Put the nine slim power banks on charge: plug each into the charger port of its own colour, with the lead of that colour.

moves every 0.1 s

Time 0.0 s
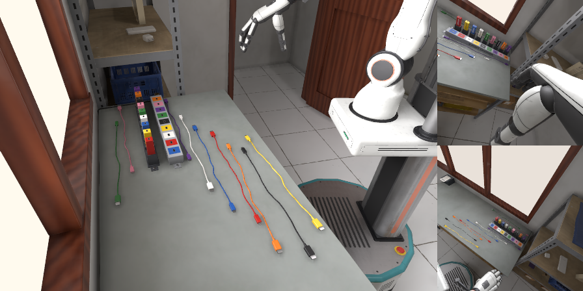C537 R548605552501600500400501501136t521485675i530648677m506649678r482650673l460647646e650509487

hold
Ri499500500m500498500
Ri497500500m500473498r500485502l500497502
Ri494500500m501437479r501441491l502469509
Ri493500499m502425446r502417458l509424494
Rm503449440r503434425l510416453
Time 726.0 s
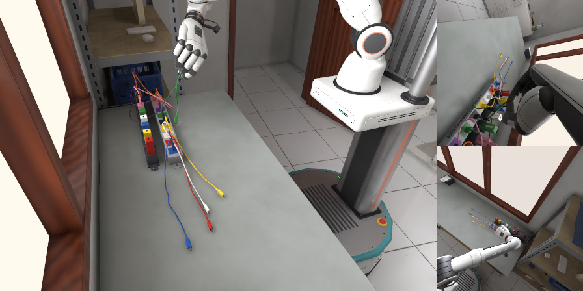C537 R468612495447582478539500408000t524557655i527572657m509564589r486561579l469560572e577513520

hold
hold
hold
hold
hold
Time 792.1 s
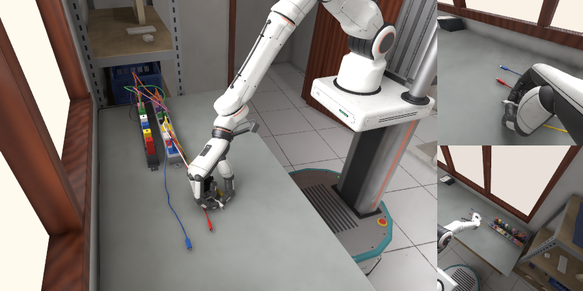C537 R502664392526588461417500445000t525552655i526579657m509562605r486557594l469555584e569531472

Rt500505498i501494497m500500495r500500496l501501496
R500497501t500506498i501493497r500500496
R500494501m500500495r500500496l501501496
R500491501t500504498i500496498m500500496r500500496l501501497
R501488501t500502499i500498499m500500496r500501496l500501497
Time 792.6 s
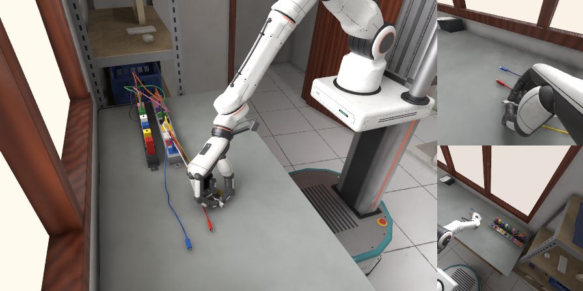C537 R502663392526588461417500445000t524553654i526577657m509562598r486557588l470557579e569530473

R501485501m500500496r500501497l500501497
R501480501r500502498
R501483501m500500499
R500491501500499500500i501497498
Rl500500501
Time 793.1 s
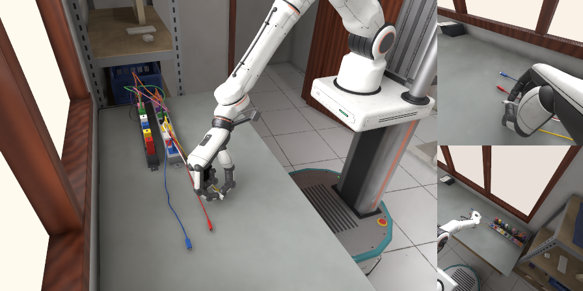C537 R502656393526588461417500445000t524553655i526578657m509562594r486559585l470558576e572525474

Rm500500501
Ri500497499
R500495502500501501500t501505498i501495498l501499500
R499490504501502503500t501508497i501492496m500501499r499501499l501500499
R497479508502503506500t501509496i501491495m500501497r499501497l500501498
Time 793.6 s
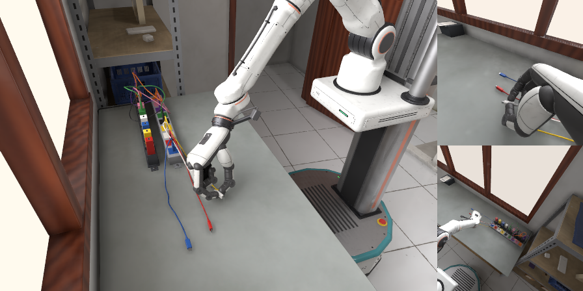C537 R501654393524589461416499445000t524553654i526577657m509562595r486559585l470558576e573524475

R494468513502505510500m500501496r499501496l500501497
R492461516502505512500t501510495i502489494m500501496l500501497
R493463516502504512500t502512494i503488493r500501498
R493467514501504511500t502514493i503486492r500502498
R494470513501503511500t502516492i503484490
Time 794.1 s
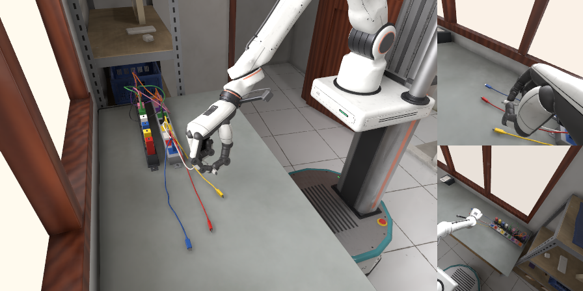C537 R497638400504593463414484452000t524554654i527577657m509564590r486560580l469559573e585511481

R494472512501503510500t502518491i502483489m500500499
R494475512502503510500t503518491i503482489
R494478512503504509500
R494479511503504509500
R494480511503504509500
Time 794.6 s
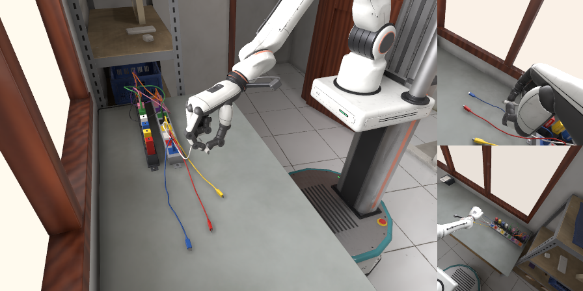C537 R491623407482592466415468458000t524554654i526577657m509564589r486561580l469559573e593504485

R494481512504504508500
R493483513505504507500
R493483513506504507500
R493485514506504506500
R492485514506504506500
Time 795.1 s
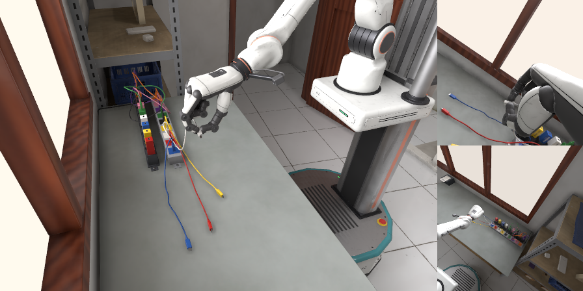C537 R486614414468592476417461461000t524554654i526577657m509564589r486561580l469559573e599501488

R492486514507505505500
R492485514507505504500
R492486514507504503500
R491487515507504503500t504517492i504483490l500500499
R491486515507504503500t504517491i504482489
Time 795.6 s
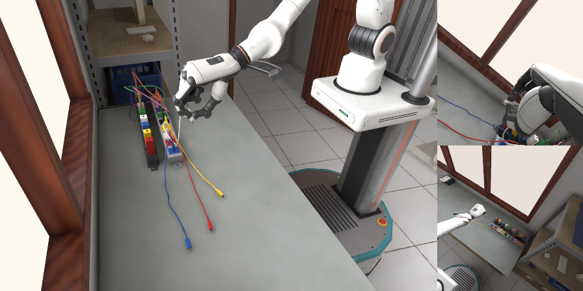C537 R482608421461591489417460462000t524554654i526577657m509564589r486561580l469559573e602499489

R491485515507504502500t504518490i504481488
R491485516507504501500l501500500
R491486516507503501500t504517492i504483490
R490485516507503501500t503513494i502487492m500500499r500500499
R490484518508503501500t502508497i502491495m500501499l500501499
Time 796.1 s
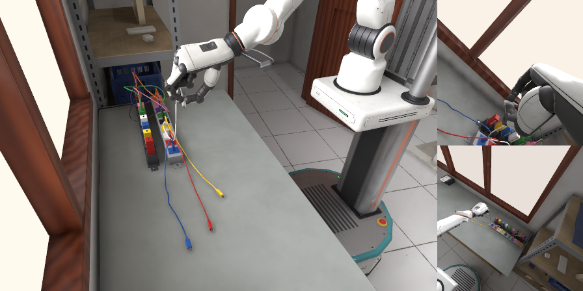C537 R475599430458591504415462463000t524554654i526577657m509564589r486561579l469559572e604498491

R489483518508503500500t502508496
R487485519509503500500l501500500
R485489520510504499500m500499501
R483494522512504497500t502509496i502490494
R478501524513504496500
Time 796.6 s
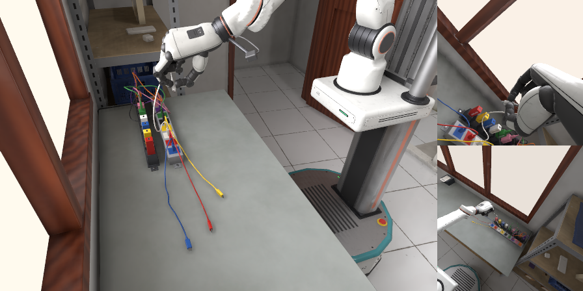C537 R467593442461589523412471463000t525553654i527577657m509564589r486561579l469560571e602499491

R473510527514504494500t502511495i502489493l500500501
R470519528514504494500t502513494i502487492
R469525527513504494500t502515493i502485491
R468529528513504496500t503517492i504483490
R468530528512504498500t503519490i504482488
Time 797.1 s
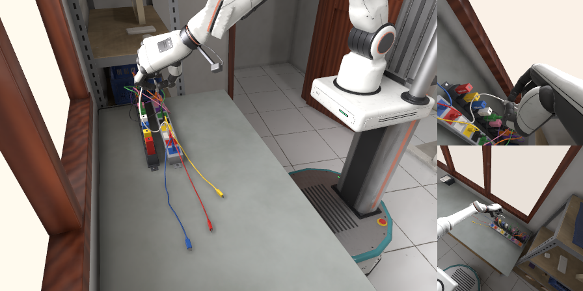C537 R452604458474584547407491465000t525554654i526577657m510564589r486561579l468560572e584510485

R469532528511504500500
R472533526510503501500
R476535524509502502500
R480535523508502503500
R485534520506501503500
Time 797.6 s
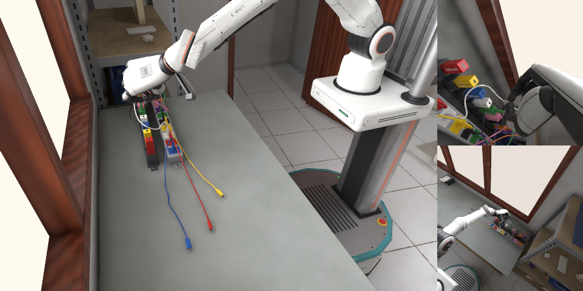C537 R437622472479574563405498470000t525554654i526577657m510564589r486561579l468560572e568526481

R490531516504500503500
R494524511503500503500
R498515506
R500506502500499502500
R501501501t502515493i503485491l501500500
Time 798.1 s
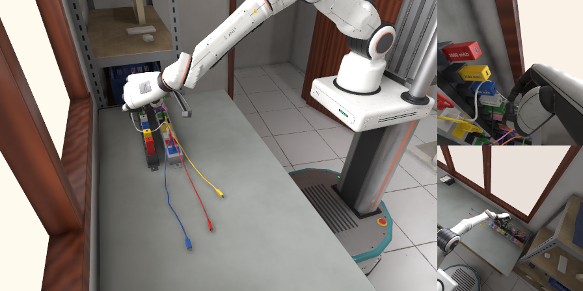C537 R434634478477571567404497471000t525554654i526577657m510564589r486561579l468560572e563533481

Rt502510495i502489494m500501499r500501499l501500499
Rt501508496i501491495
Rl501500500
Rr499500500
R501499501500500501500
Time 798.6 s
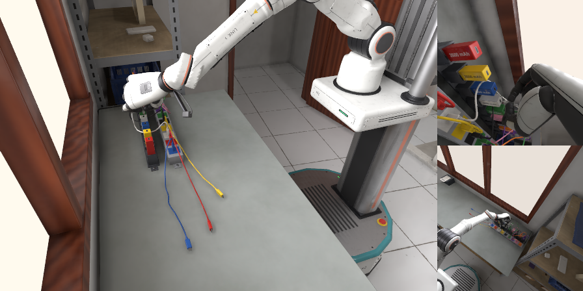C537 R434634478477571567405496470000t524553654i526577657m509565588r486562578l469560571e563533481

R500500501500500503500
R500501501499499505500
R500501501500499506500m500499501r500500501
R501500501500499505500
R501500500500499503500
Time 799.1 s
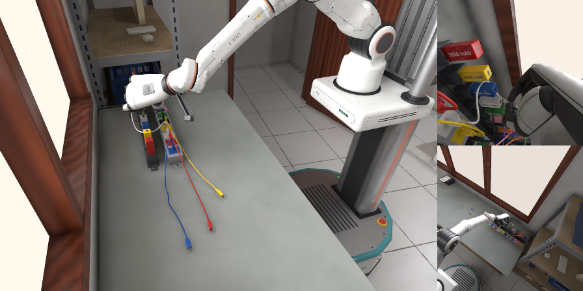C537 R433634478470569566406489469000t524553654i526577657m510564589r485562579l469560572e563532481

hold
hold
hold
R501500499504501501500
R502501498507501503500
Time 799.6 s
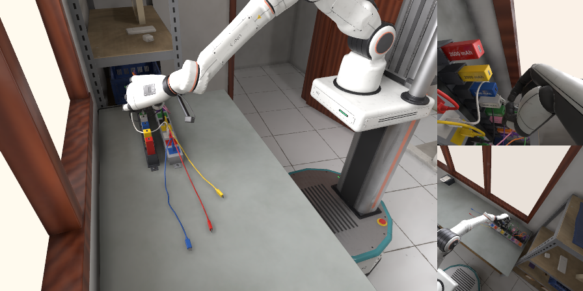C537 R433634478469567568406488469000t524553654i526577657m510564589r485562579l469560572e563533480

R502502497508500503500t502509496i502490494l500500501
R501501499507500502500i502491495
R501500500506500502500
R502501500505500502500l501500500
R502501500504500503500
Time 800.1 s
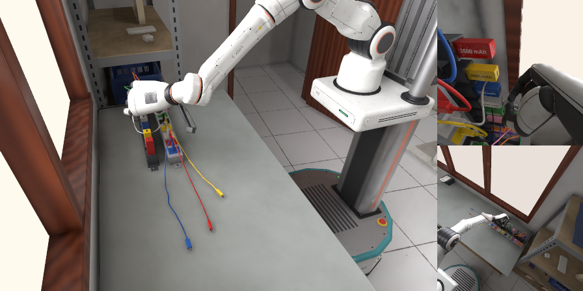C537 R433635477467557575406488468000t525553654i527577657m510564589r485562580l468560572e562537477

R502501501503500503500i502490494
R502502501503500503500t502511495i502488493
R502503500503500503500t502513494i502487492
R502504500503500502500t503515493i503485491
R503505500503500502500t503517492i503483490
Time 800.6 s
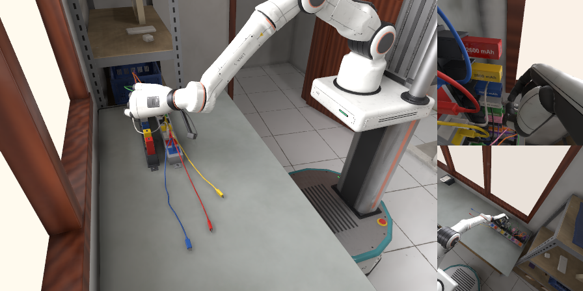C537 R434634477463550578407484466000t524554654i527577657m510564589r485562580l468560572e562539475

Rt503518491i503482488
Rt503518491i500481488
hold
Rt505518491
R501502502
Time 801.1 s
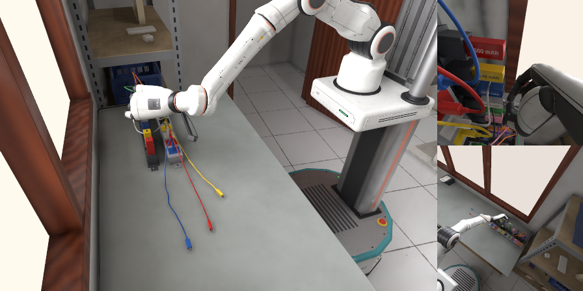C537 R434635476463549579407484466000t523554654i528577657m510564589r485562580l468560572e562540475

hold
hold
hold
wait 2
R502503502t506521489i503478485
R502505502t506523487i503476483
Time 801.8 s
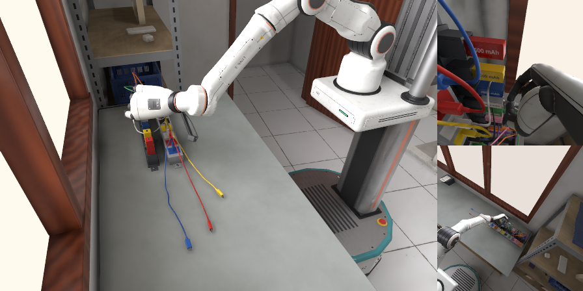C537 R434635477463549579407484466000t523554654i527577657m510564589r485562580l468560572e562540475

R502506502i504476483
R502506502501500500500t507524487
R502506502
R502506502
hold
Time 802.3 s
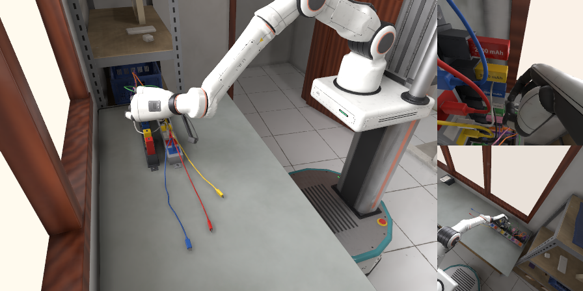C537 R434636477462548579407483466000t523554654i526578657m510564589r485562580l468560572e561541474

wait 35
Rt508524487
hold
hold
hold
hold
hold
hold
Rt508523488i505477484
R501503502t504511495i502488493
R501501501t500499500i500499500
R501500501i500501500
R501499501500500501500t500498500i500502500
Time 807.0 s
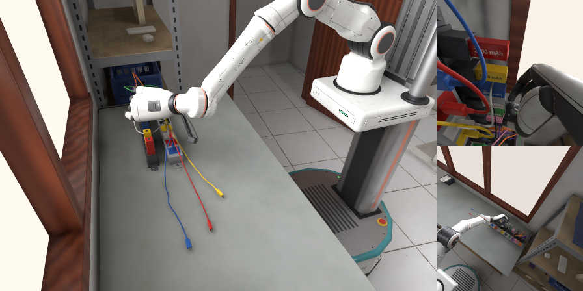C537 R434636476463548579407484466000t523553654i526579658m510564589r485562580l468560572e561541474

R502499500t500498500i500502500
R502498498t501497500i500503500
R502498496t501496500i500506499m500498507r500500504l500500503
R502498496t501498500i499504499m500497510r500497508l501497507
R503497496m499498510r501494507l502495506
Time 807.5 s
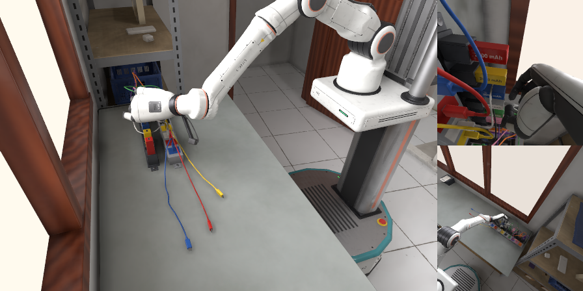C537 R434636475462548579407483466003t524549654i525585657m509561597r486559586l469557577e562541473

R504494494t500498500i499502500m499500508r500497507l501498506
R508485485500500499500t501496500i500503500m500500503r500499506l500501504
R513476476499500499500m500500503l500501504
R519470469496499498500t500498500m500501503r500500503
R521473469494499497500
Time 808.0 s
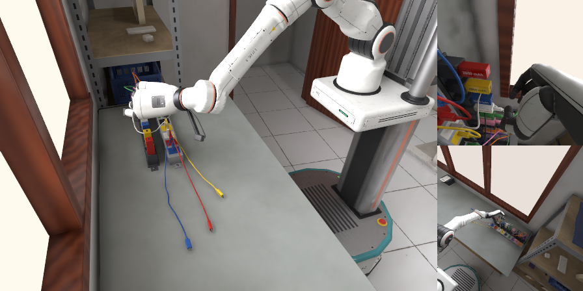C537 R441626463462551577408484465008t525545654i525588657m509561604r486557593l469556584e567534471

R513483480495499498500m500501502l501499501
R505495494
hold
hold
R513492484494499499500
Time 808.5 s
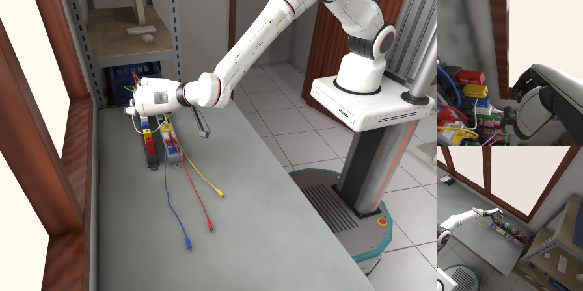C537 R443623459462555575408484465009t524545654i525588657m509562605r486557594l470555584e570530470

R525486468487497497500
R531483461484494497500
R529487465484494498500
R526491467483494498500
R522494469482493498500
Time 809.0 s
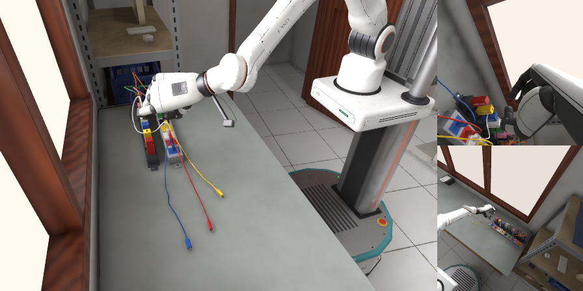C537 R458618437458575551411476461009t524545654i525588657m509562605r486557594l470555584e582518472

R519497471482493499500
R516500473482493499500
R512504474483493499500
R509507476483493498500
R507509478483493497500
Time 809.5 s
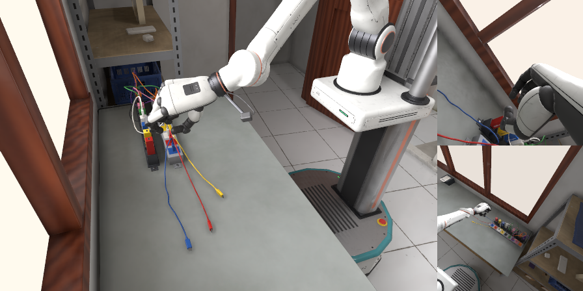C537 R464620421454587520416465459009t524545654i525588657m509562605r486557594l470555584e587512475

R506510480484493496500
R505510481485494496500
R505509482486495496500
R505509483488495496500
R504508484489495496500
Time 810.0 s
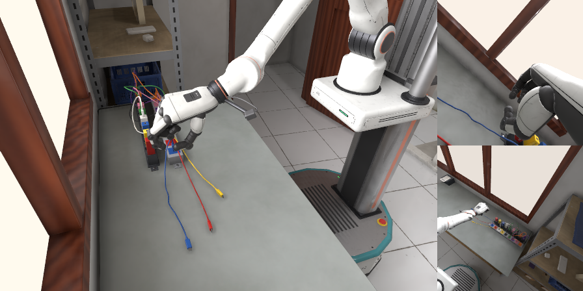C537 R467626410459591497417462459009t524545654i525588657m509562605r486557594l470555584e585514475

R504508485490496496500
R504507486491496496500
R504506486491496496500
R503506486491496496500
R503507486492496496500
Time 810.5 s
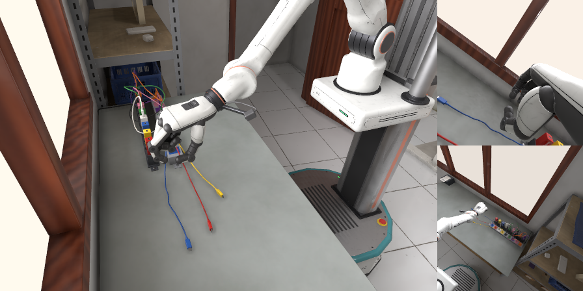C537 R469631399468592477417461460009t524545654i525588657m509562605r486557594l470555584e581517475

R503506487492496496500
R503506487493497495500
R503506487493497494500
R503505487493496494500
R504506488494496494500
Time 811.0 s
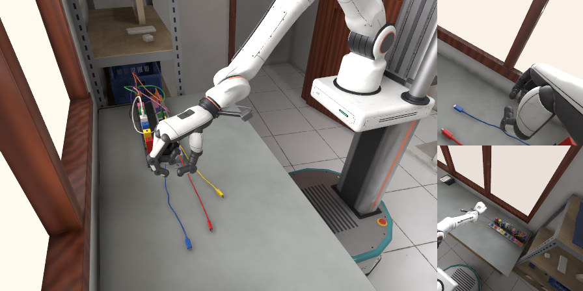C537 R471634391478591466416464459009t524545654i525588657m509562605r486557594l470555584e577521473

R504505487494497494500
R504506487494498493500
R503506488495498493500
R503507488496497493500
R503508488497498493500
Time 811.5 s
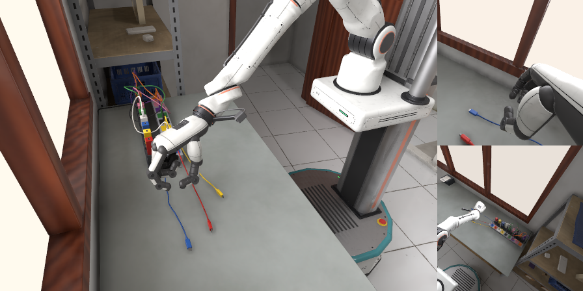C537 R473638383491590457414471457009t524545654i525588657m509562605r486557594l470555584e573526471

R503509488497499492500
R504509488498499492500
R504510488499499493500
R503511488499499493500
R504513488499500493500
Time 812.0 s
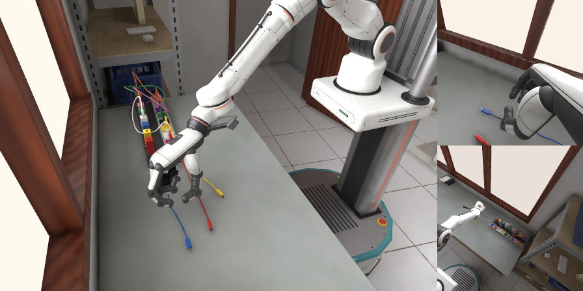C537 R475645375507589455412484456009t524545654i525588657m509562605r486557594l470555584e569533468

R504514488500501493500
R504515488501501493500
R503516489502502493500
R503515490502502494500
R504511492502502496500
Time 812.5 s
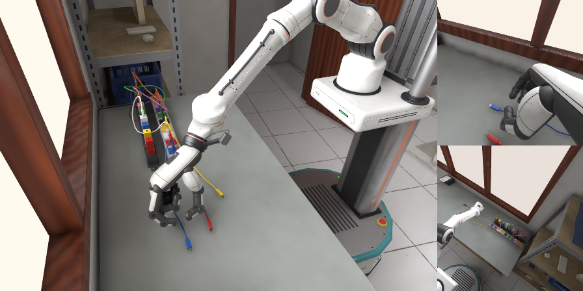C537 R478654369517589457409497458009t524545654i525588657m509562605r486557594l470555584e566542463

R504508494501502497500
R502504497501502498500
hold
R500499501
hold
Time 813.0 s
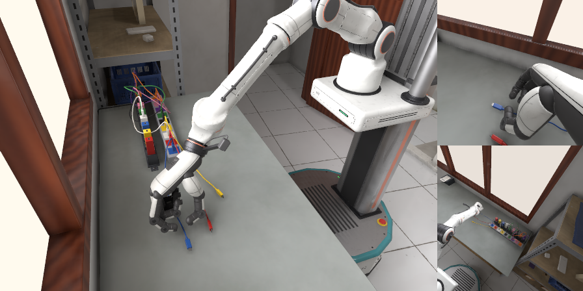C537 R478656367519589458408500460009t524545654i525588657m509562605r486557594l470555584e566545462

R502499500
R504501496
R507504490499499500500
R510509486
R510512485
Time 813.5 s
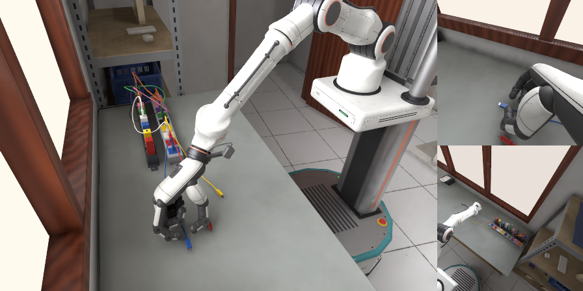C537 R481659363519589458409500459009t524545654i525588657m509562605r486557594l470555584e567547460

R506511490
R502509498
R501503501
hold
hold
hold
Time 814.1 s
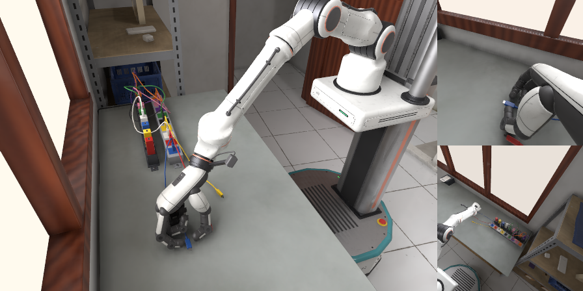C537 R483663360519589458409500459009t524545654i525588657m509562605r486557594l470555584e567550458

R500499501
hold
R500500501
hold
R500500501
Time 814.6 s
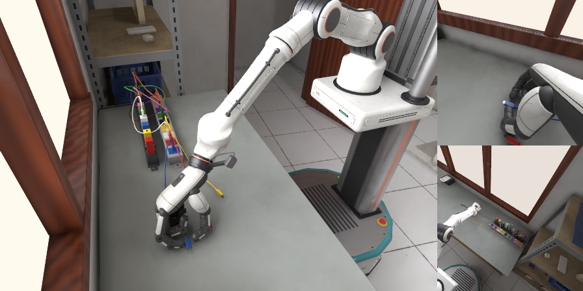C537 R482663360519589458409500459009t524545654i525588657m509562605r486557594l470555584e567550458

R500500501
R501501501
R501501501
R501501501
R501501502
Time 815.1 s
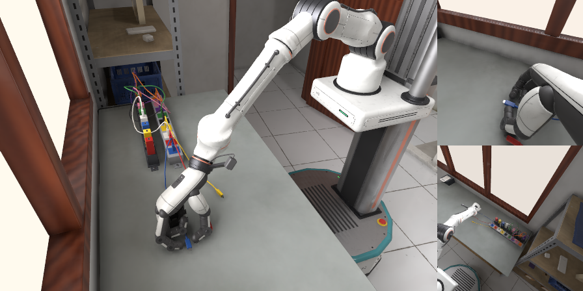C537 R482664360519589458409500459009t524545654i525588657m509562605r486557594l470555584e566551457

R501501502
R501501501
R501502501
R501499501t500500501
Ri499501500
hold
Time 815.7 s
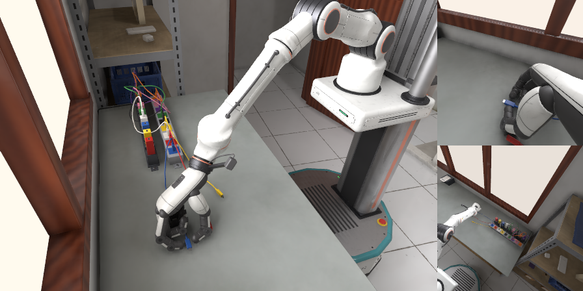C537 R482665360519589458409500459009t525545655i525589657m509562605r486557594l470555584e566551457

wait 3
R501500501
R501501501t500502500i501497500
Rt500504500i501495500
hold
Rt499503500i500495500
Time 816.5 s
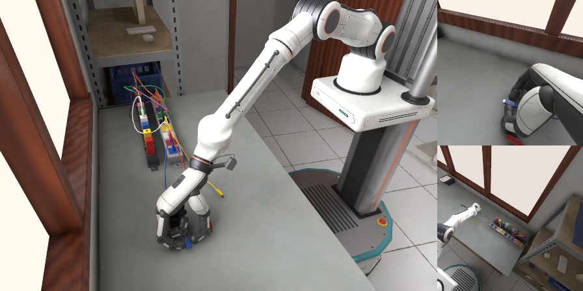C537 R482665360519589458409500459003t525549654i526584656m509562605r486557594l470555584e566551457

Rt499502500i500495500
Rt499502500i500495500
Rt499503500i500495500
Rt499500500i500499499
Rt500504498i501496497m500500497r500500497l500500498
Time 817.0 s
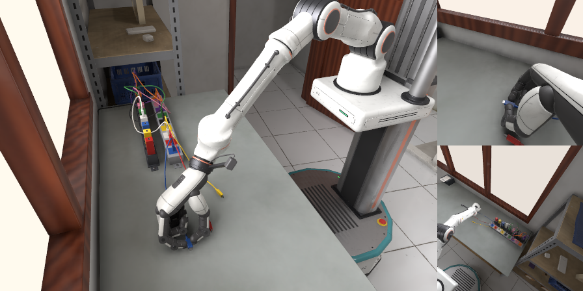C537 R482665360519589458409500459000t525550654i526580656m509562605r486557594l470555584e566551457

Rt501507496i502493495m500499495r500500496l501500496
R500499501t501509496i502492496r500500496l501501496
R500496501i501491496m500500495r500500496l501501496
R500492501m500500495r500500496l501501496
R500487501t500506498i501494497m500500496r500501496
